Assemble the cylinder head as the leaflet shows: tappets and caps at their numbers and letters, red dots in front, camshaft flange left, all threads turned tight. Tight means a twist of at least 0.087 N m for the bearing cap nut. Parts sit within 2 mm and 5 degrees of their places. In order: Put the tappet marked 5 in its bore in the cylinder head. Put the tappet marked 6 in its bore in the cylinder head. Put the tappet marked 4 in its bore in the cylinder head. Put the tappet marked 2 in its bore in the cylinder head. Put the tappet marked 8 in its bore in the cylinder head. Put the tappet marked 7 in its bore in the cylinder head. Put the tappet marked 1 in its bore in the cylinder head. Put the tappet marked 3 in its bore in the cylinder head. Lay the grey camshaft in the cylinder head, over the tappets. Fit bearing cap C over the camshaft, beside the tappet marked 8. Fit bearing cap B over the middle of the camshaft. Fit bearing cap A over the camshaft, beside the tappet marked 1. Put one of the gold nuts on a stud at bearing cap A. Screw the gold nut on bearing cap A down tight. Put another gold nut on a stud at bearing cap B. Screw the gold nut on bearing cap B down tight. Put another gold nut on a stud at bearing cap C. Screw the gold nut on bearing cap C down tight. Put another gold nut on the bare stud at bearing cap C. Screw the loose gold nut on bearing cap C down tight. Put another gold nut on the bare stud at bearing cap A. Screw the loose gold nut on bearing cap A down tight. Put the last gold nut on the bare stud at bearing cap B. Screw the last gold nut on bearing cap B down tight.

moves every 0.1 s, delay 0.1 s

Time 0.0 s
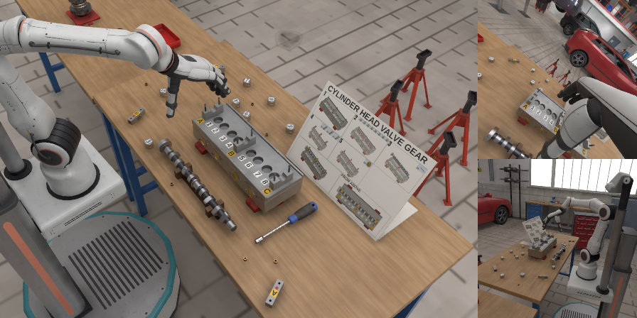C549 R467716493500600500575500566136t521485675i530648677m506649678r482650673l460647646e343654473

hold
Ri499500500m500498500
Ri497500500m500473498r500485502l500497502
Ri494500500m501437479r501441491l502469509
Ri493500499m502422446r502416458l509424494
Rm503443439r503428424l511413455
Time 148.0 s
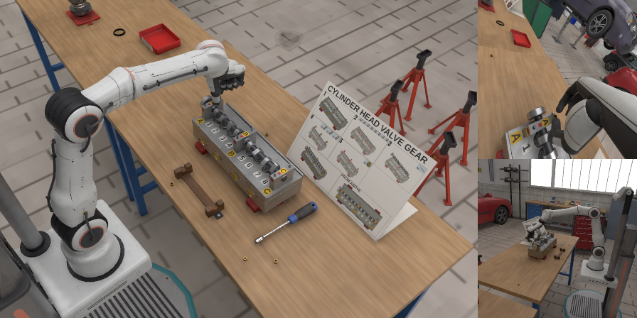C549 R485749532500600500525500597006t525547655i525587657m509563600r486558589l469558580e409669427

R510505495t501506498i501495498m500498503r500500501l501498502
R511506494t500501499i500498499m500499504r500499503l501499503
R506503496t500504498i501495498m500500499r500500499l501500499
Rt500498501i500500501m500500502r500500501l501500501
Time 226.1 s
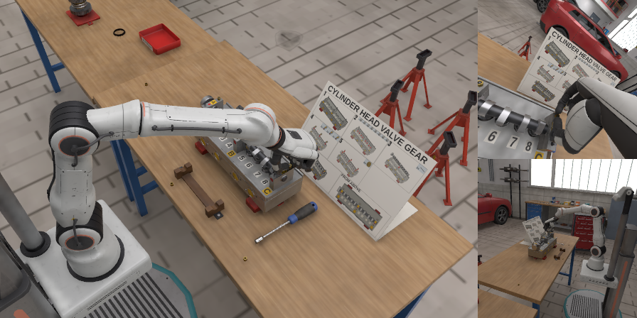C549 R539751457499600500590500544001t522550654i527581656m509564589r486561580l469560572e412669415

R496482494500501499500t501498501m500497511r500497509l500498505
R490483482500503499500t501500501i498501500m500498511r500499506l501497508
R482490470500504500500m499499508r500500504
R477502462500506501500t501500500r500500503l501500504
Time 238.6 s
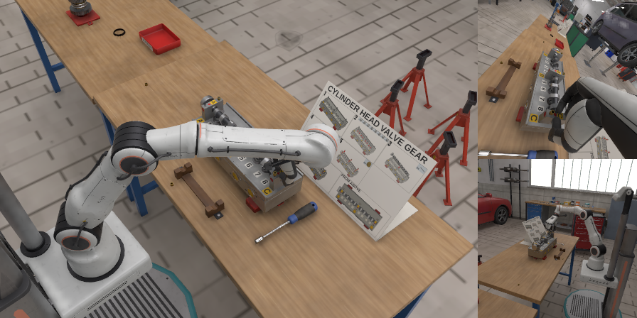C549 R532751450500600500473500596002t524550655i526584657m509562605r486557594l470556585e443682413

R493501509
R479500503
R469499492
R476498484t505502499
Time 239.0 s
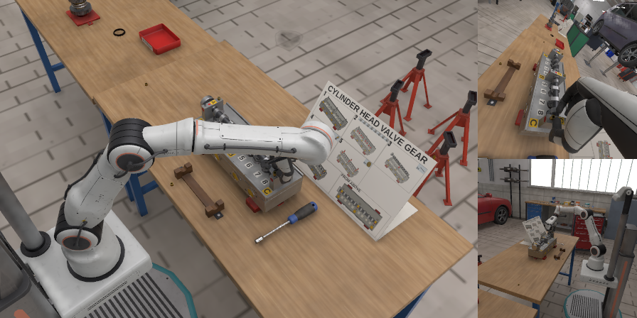C549 R528751452500600500473500596004t519548655i526584657m509562606r486557594l470556585e439680414

R495497483t506506498
R519498492t502501499
R531500505t500501500
R520502515t499500500
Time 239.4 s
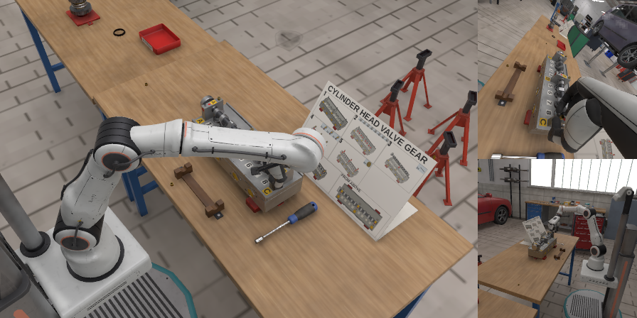C549 R526750447500600501473499596002t525550654i526584657m509562606r486557594l470556585e437678412

R503502517
R479500508
R467498494
R476498484
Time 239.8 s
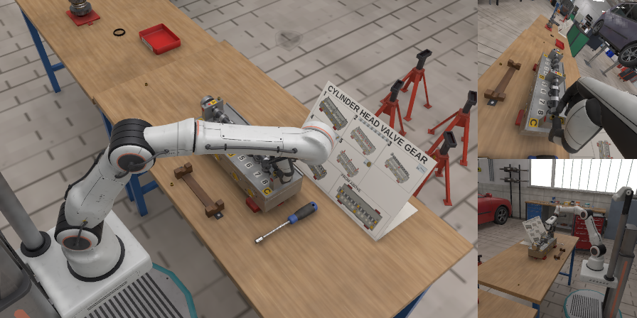C549 R528751452500600500473500596004t520548655i526584657m509562606r486557594l470556585e440680414

R496498483t505506498
R520499492t501501500
R530500505
R520501515
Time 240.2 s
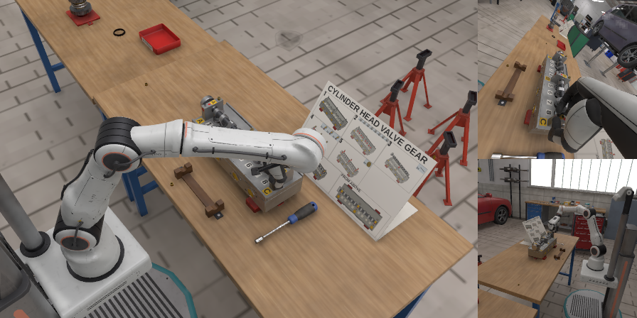C549 R526750447500600501473499596001t525550654i526584656m509562606r486557594l470556585e438679412

R504501518
R480500509
R467499494
R476498484
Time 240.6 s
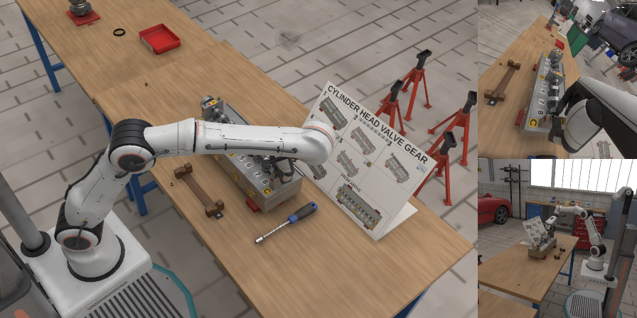C549 R528751452500600500473500596004t520548655i526584657m509562606r486557594l470556585e440680414

R495498483t505506498
R519499492t501501499
R530500505
R520501515t499500500
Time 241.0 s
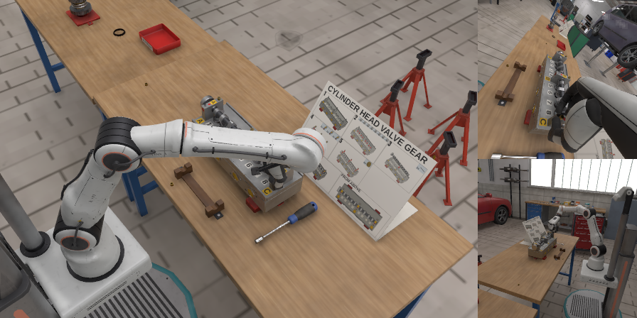C549 R526750447500600501473499596001t525550654i526584657m509562606r486557594l470556585e437679412

R503502517
R479501508
R467498494
R476497484
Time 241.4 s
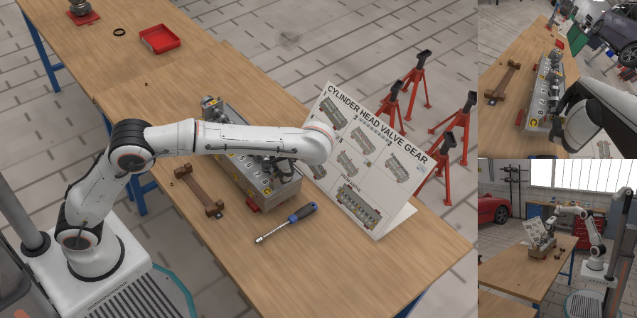C549 R528751452500600500473500596003t520548655i526584657m509562606r486557594l470556585e440680414

R495498483t506506499
R519499493t502501500
R531500505t501500500
R520502515t499499500
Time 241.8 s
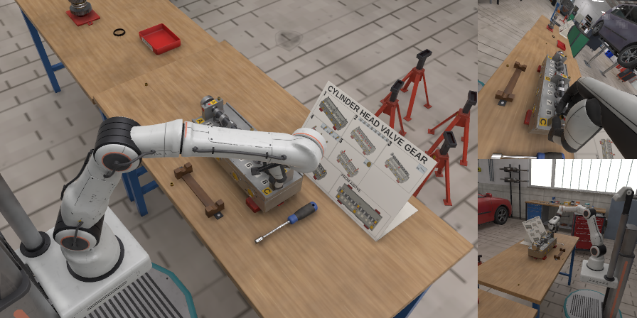C549 R526750447500600501473499596001t525550655i526584656m509562606r486557594l470556585e437679412

R504502518
R479500509t499500500
R467498494
R476498483
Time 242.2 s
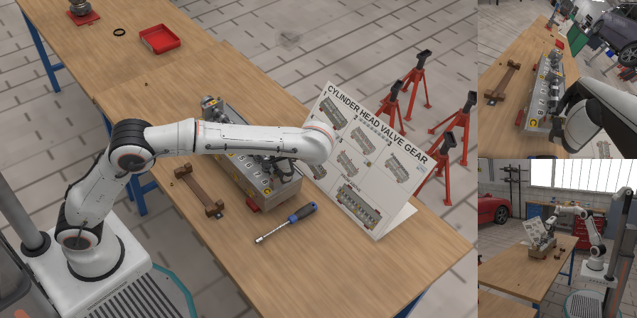C549 R528751452500600500473500596003t518549655i526584657m509562606r486557594l470556585e440680414

R491499479t512504499
R517499492500500500500t505503499
R531500506t502501500
R521502516
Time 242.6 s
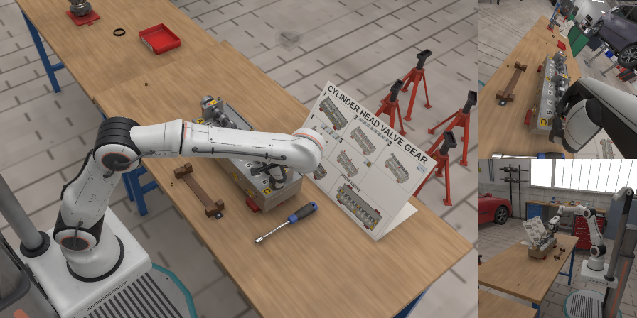C549 R526750447501600501473499596002t523550654i526584657m509562606r486557594l470556585e437678412

R500502517t500499500
R478499508
R467498494
R476498484t506502500
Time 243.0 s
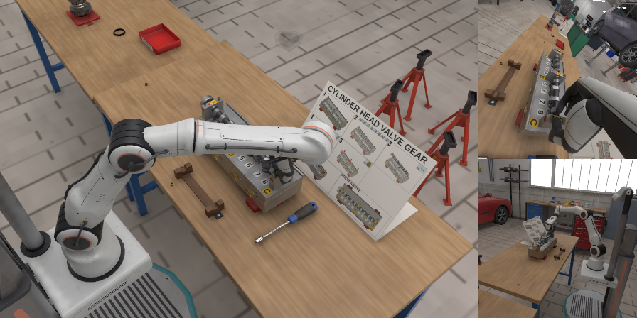C549 R528751452500600500472500596003t519548655i526584657m509562606r486557594l470556585e440680414

R494498482t509506499
R519498492t502502500
R530500505t500501500
R519502515t499500500
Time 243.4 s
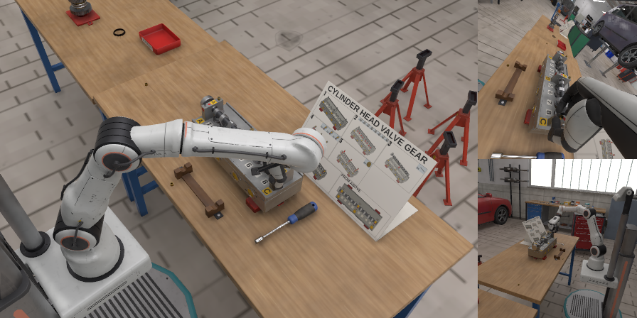C549 R526750447501600501473499596002t526550655i526585657m509562606r486557594l470556585e437679412

R500502517
R479499508
R468498494
R475498484
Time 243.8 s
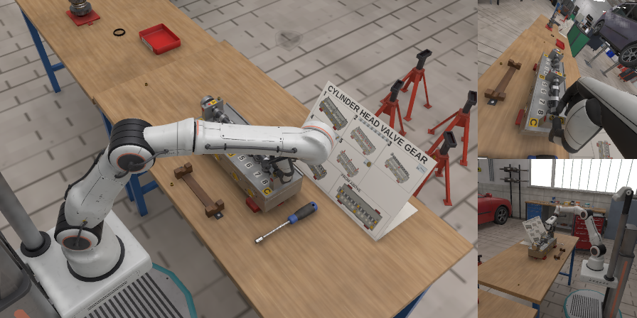C549 R528751452500600500472500596003t519549655i526584657m509562606r486557594l470556585e440680414

R492498481t513505499
R518499492t503502499
R531501505t500500499
R520502515t499500500
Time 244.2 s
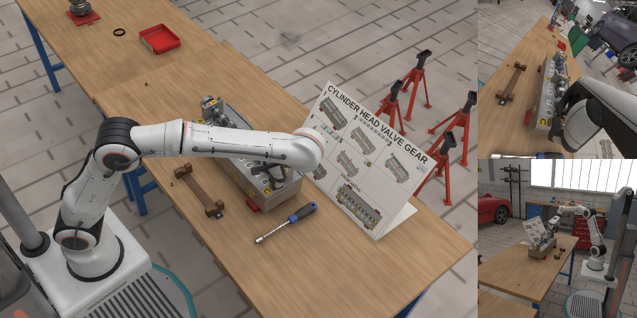C549 R526750447501600501473500596002t525550655i526584657m509562606r486557594l470556585e437679412

R501502517
R478499508
R467498494
R476498484
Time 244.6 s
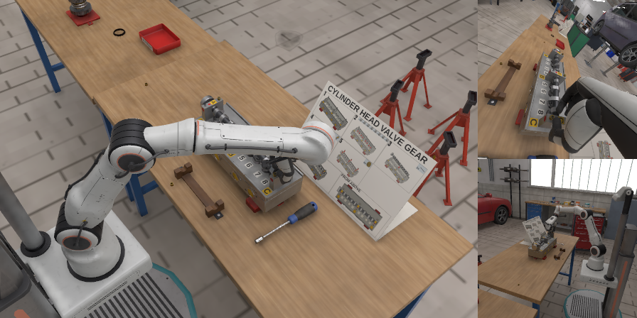C549 R528751452500600500472500596003t519549655i526584657m509562606r486557594l470556585e440680414

R493498481t511505498
R518498491t504502499
R530500504t501500500
R522502509
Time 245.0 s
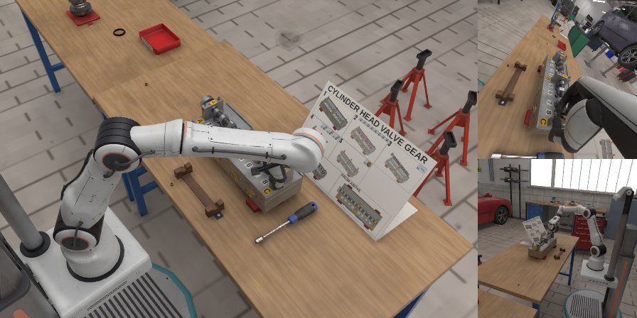C549 R526750447501600501472500596002t524550654i526584657m509562606r486557594l470556585e437678412

R507502507t499500500
R498500505
R498498502
hold
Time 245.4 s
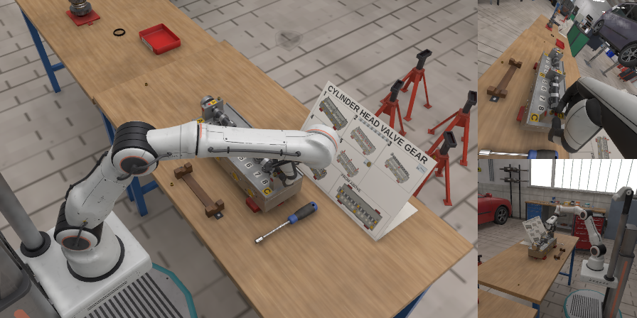C549 R531751450500600500472500596002t525550655i526584657m509562606r486557594l470556585e443682413

hold
R497499506
R493499511
R479499504
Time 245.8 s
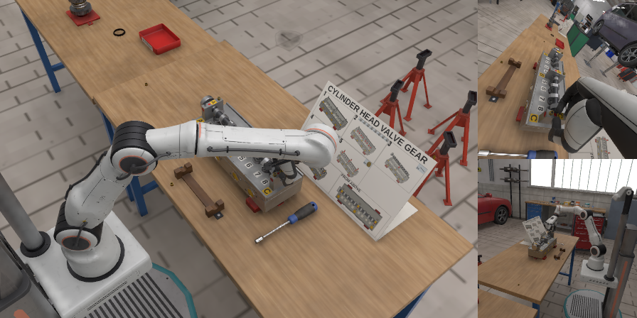C549 R531751451500600500473500596002t524550655i526584657m509562606r486557594l470556585e443682414

R468499493
R475499486t506501500
R490499484t512503500
R515500495t507504499
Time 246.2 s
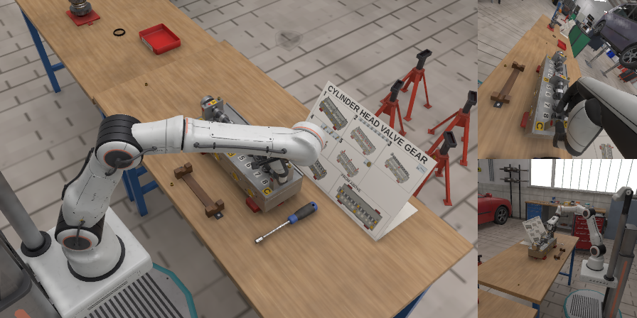C549 R523751450501600500472500596005t519547655i526584657m509562606r486557594l470556585e434677413

R530500506t502501500
R521501513t501500500
R502500514
R479499505
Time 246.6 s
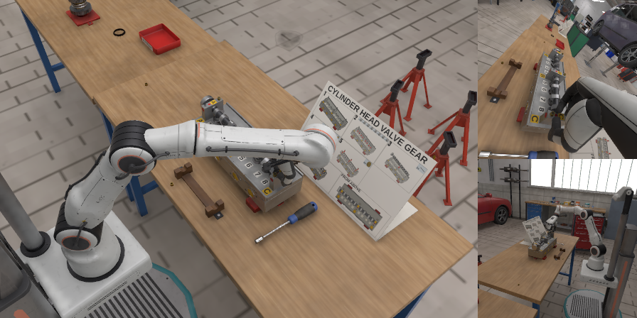C549 R531751451499600500472500596001t525550655i526584657m509562606r486557594l470556585e443682414

R467499493
R475499486
R491500484t516503500
R516500495t506503499
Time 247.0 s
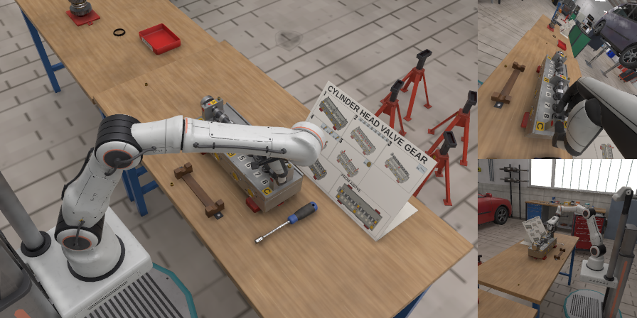C549 R523751450500600500472500596005t520547655i526584657m509562606r486557594l470556585e434677413

R530500507t501501500
R521501513
R500501514t499500500
R479499505
